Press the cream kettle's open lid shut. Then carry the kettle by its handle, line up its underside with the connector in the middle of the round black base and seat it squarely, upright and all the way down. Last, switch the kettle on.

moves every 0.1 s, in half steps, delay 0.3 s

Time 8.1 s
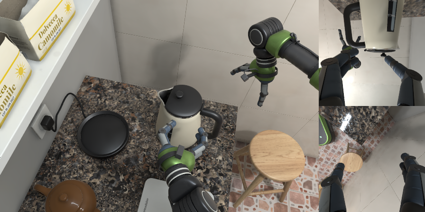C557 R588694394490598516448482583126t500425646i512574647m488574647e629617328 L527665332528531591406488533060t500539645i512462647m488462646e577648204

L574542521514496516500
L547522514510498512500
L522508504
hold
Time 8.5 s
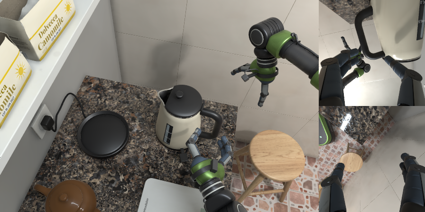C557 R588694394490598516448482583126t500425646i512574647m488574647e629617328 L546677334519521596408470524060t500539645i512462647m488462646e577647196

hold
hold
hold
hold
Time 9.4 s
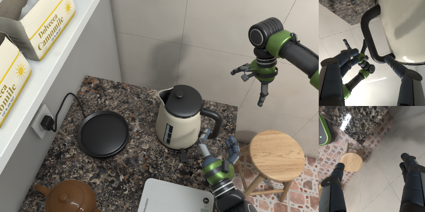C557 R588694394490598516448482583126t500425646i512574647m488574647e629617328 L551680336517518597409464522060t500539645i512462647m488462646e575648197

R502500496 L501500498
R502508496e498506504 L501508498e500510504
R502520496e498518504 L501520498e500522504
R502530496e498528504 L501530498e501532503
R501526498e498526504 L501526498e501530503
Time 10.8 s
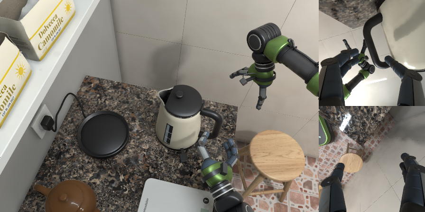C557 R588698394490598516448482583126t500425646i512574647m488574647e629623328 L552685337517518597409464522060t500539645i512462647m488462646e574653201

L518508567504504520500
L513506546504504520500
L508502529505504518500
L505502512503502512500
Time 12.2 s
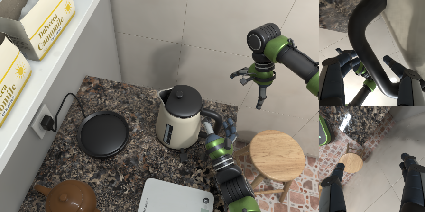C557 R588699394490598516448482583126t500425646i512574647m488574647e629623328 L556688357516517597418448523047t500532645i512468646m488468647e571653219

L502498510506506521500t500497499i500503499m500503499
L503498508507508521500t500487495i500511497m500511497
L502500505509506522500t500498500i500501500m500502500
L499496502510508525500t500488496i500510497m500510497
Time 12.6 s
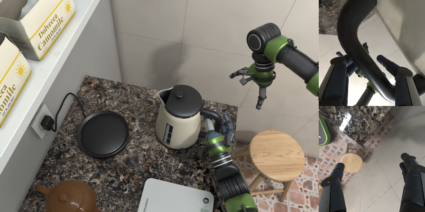C557 R588699394490598516448482583126t500425646i512574647m488574647e629623328 L556688359517517597424439524020t500519645i512481647m488482647e571653222

L498490499510508525500t500503503i500499502m500499502
L497484496507506521500t500496499i500504499m500505499
L497474496506504514500t500494497i500506498m500506498
L499458497t500494497i500506498m500505498
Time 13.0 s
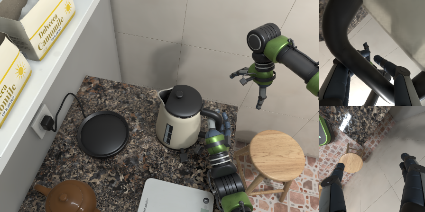C557 R588699394490598516448482583126t500425646i512574647m488574647e629623328 L556687360519514597435428524005t500511643i512488645m488489645e570652226

L501442498t500500499i500504499m500501500
L504434497t500505502i500502500m500497501
L502432496t500506503i500501500m500496501
L502440496
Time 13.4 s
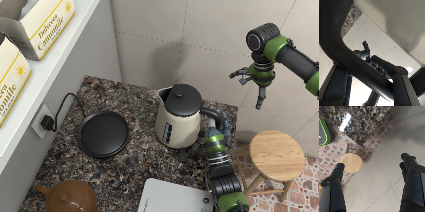C557 R588699394490598515448482583126t500425646i512574647m488574647e629623328 L555684360521512597439425523000t500506641i512487645m488493644e569652225

L502456496i500502500
L501474498
L501484498t500502500
hold
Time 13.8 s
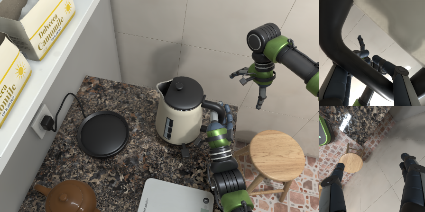C557 R588699394490598516448482583126t500425646i512574647m488574647e630623327 L556674360521512597438425523005t500510643i512485645m488489645e570653221

hold
hold
L500492496t500501500m500501500
L493494496i500504499
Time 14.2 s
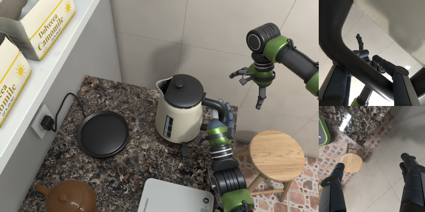C557 R588699394490598516448482583126t500425646i512574647m488574647e630623327 L555673360521512597438425523005t500509643i512485645m488489645e570653220

L482494496
L470494497
L458492495499498511500
L447494494499498515500t500503501i500503500m500499500
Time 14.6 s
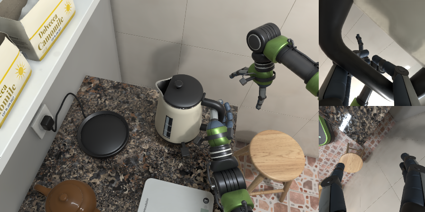C557 R588699394490598516448482583126t500425646i512574647m488574647e630623327 L555673360521511597438425523004t500509643i512485645m488490645e570653220

L436494493498498517500
L425494494497498519500i500502500
L412494493498496517500
L400494491499496515500
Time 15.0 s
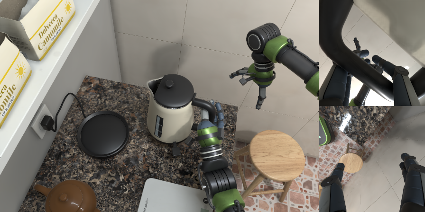C557 R588699394490598516448482583126t500425646i512574647m488574647e630623327 L545673360520512597439424522005t500509643i512485646m488489645e569653222

L388494492500496513500
L382494491500496513500
L384498492
L390502493498496513500
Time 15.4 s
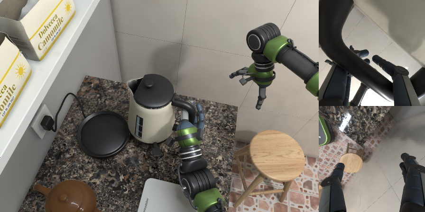C557 R588699394490598516448482583126t500425646i512574647m488574647e630623327 L531673359518513597441422521006t500509643i512484646m488489645e566652225

L402506492
L412508493498496513500
L426508493
L436506493
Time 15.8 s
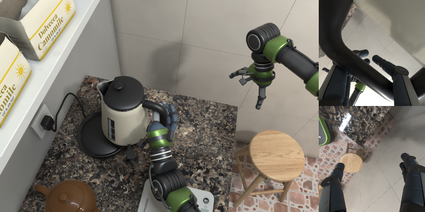C557 R588699394490598516448482583126t500425646i512574647m488574647e630623327 L508675358516513598441422520006t500509643i512484646m488489645e556649234

L449500495499498511500
L460496496
L473494496
L484492497498498513500
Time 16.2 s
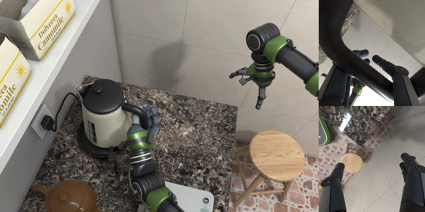C557 R588699394490598516448482583126t500425646i512574647m488574647e630623327 L496677358515513598441421519006t500509643i512484646m488489645e550646238

hold
hold
L504492497
hold
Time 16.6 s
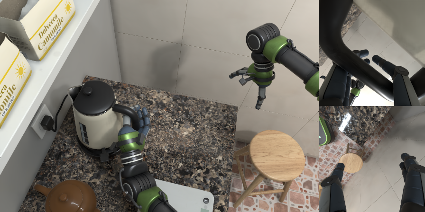C557 R588699394490598516448482583126t500425646i512574647m488574647e630623327 L491678357514512598441421519006t500509643i512484646m488489645e545644241

hold
hold
hold
L504490495498500513500
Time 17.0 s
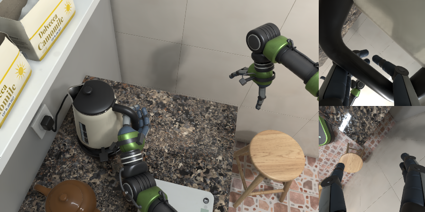C557 R588699394490598516448482583126t500425646i512574647m488574647e630623327 L491678357514513598441421518006t500509643i512484646m488489645e545644241

L507488495
hold
hold
hold
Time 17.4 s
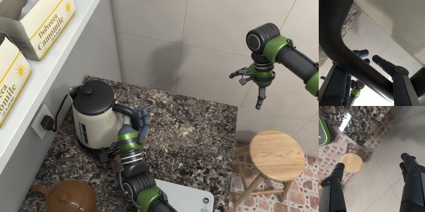C557 R588699394490598516448482583126t500425646i512574647m488574647e630623327 L491678357514513598442421519006t500509643i512484646m488489645e545644241

hold
L499494497497500505500
L497498496498500504500
L497504496498500504500
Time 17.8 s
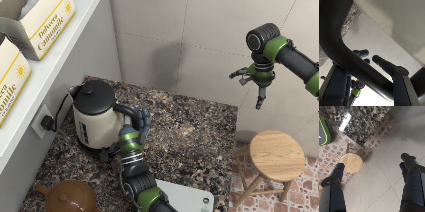C557 R588699394490598516448482583126t500425646i512574647m488574647e630623327 L491678357514513598442421519006t500509643i512484646m488489645e545644241

L500510496
L502514496
L502512496
L504508497
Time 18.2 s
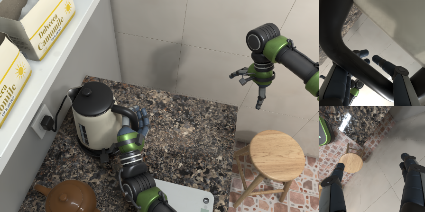C557 R588699394490598516448482583126t500425646i512574647m488574647e630623327 L491679357514513598439423519006t500509643i512484646m488489645e545644241

L504504497497500510500
L504498497496498505500
L504496497494496499500
L506496496493496496500
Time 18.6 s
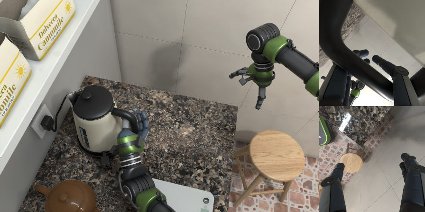C557 R588699394490598516448482583126t500425646i512574647m488574647e630623327 L490683357514512598439423519006t500509643i512484646m488489645e543642244

L507498495492496494500t500501500
L505500494492494489500i500504499m500502500
L503498490490492484500
L503500484490490475500i500502500m500501501
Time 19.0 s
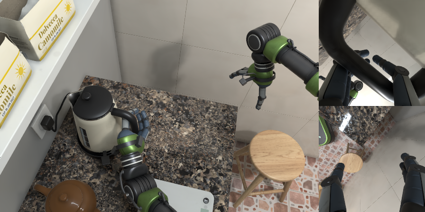C557 R588699394490598516448482583126t500425646i512574647m488574647e630623327 L490683357513514598435426519006t500510643i512486646m488489645e544643243

L502504479493490461500t500506503i500497502m500496502
L503506481496492467500
Lt500504502m500496501
Li500499500
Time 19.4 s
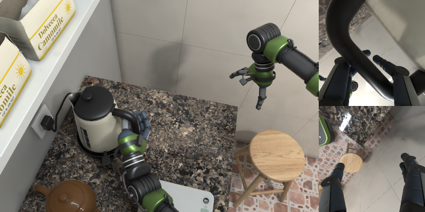C557 R588699394490598516448482583126t500425646i512574647m488574647e630623327 L491683356511517598426436519004t500511643i512489645m488490645e548646239

hold
hold
hold
hold
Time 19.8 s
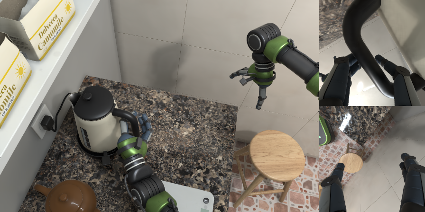C557 R588699394490598516448482583126t500425646i512574647m488574647e629623328 L491684354510517598418445518013t500516646i512486647m488486647e551647236

L501498498
hold
hold
hold
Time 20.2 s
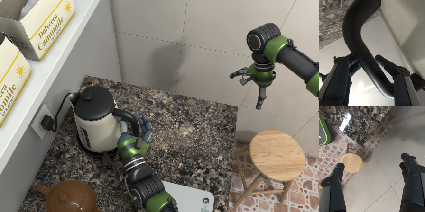C557 R588699394490598516448482583126t500425646i512574647m488574647e629623328 L491684354510517598418445518013t500516646i512486646m488486647e551647236

L503498495499498493500t500504500i500496500m500496500
L503498488499496488500t500512500i500488500m500488500
L503496479497494483500t500520500i500480500m500480500
L502494472498494481500t500520500i500480500m500480500
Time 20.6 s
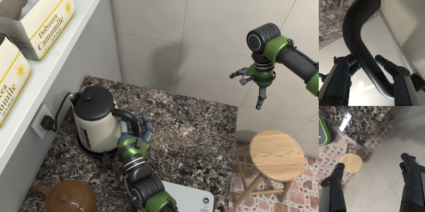C557 R588699394490598516448482583126t500425646i512574647m488574647e629623328 L490684354510517598418445518013t500516646i512485646m488486647e550647236

L496490458499494479500
L493490445499496479500
L489490432497496483500
L490490424498498486500
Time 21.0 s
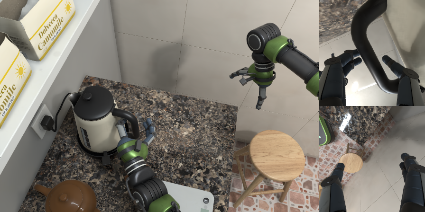C557 R588699394490598516448482583126t500425646i512574647m488574647e629623328 L491683351509518598413454516052t500535646i512466647m488466647e553649233

L490490424498498490500
L491488431499498493500
L491490455493492496500
L486494478487484498500
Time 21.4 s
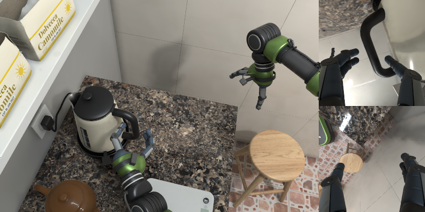C557 R588699394490598516448482583126t500425646i512574647m488574647e629623328 L489682339508518598408463515060t500539646i512462646m488462647e558651225

L481498493479476498500
L479498497474470498500
L481496497477470498500
L487496496479474498500
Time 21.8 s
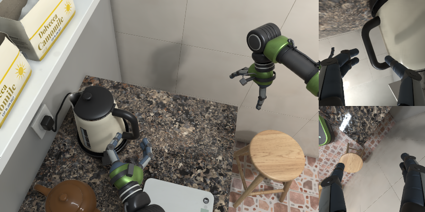C557 R588699394490598516448482583126t500425646i512574647m488574647e629623328 L486681332503523597406466511060t500539646i512462646m488462647e563653219

L489496495481480497500
L487496494481480497500
L483494494478476496500
L478494494470470497500
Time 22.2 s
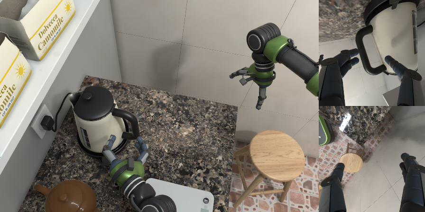C557 R588699394490598516448482583126t500425646i512574647m488574647e629623328 L483681332487536592405468499060t500539646i512462646m488462647e565653218

L475496492468466498500
L472502489468466502500
L467514481471466510500
L458526477472470520500
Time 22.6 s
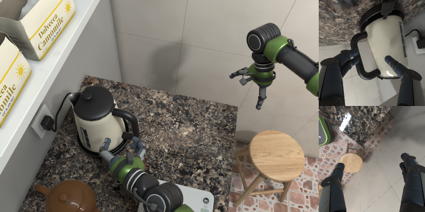C557 R588699394490598516448482583126t500425646i512574647m488574647e629623328 L479681331475550583405470490060t500539646i512462646m488462647e565653219

L443538475475474528500
L435546477480482532500
L436544484483490530500
L447534490489496522500
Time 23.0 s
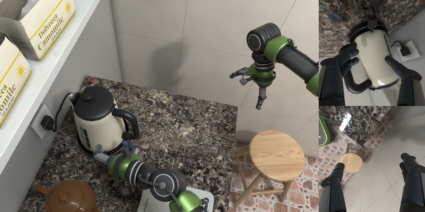C557 R588699394490598516448482583126t500425646i512574647m488574647e629623328 L472684327456560566411460478060t500539646i512462646m488462647e563652223

L469518496494500513500
hold
hold
hold
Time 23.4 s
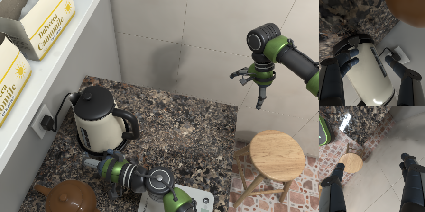C557 R588699394490598516448482583126t500425646i512574647m488574647e629623328 L461692325443558558420445477060t500539646i512462646m488462647e559651228

hold
L501508498
L499520497
L499526497
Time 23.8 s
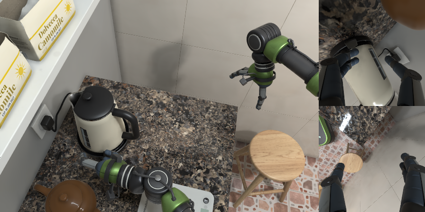C557 R588699394490598516448482583126t500425646i512574647m488574647e629623328 L460692325442558558421443477060t500539646i512462646m488462647e558651229

L499528497
L501522498
L501520498
L501514498
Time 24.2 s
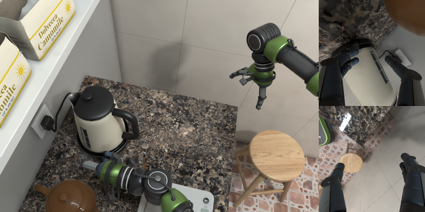C557 R588699394490598516448482583126t500425646i512574647m488574647e629623328 L460696325442558558421443477060t500539646i512462646m488462647e557650230

hold
L501502498
Li500498501
hold
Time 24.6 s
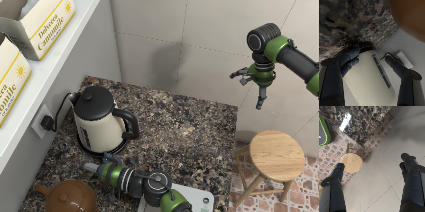C557 R588699394490598516448482583126t500425646i512574647m488574647e629623328 L460699325442558558421443477059t500539646i512464646m488462647e556650231

L501496498t500504500i500493501m500496500
L505474498t500512500i500482500m500488500
L514450498499500502500t500520500i500470499m500480500
L541434498497502505500t500525500i500461496m500475500
L565432494496502509500t500523500i500477499m500475499
L553426479498496513500i500489500m500483499
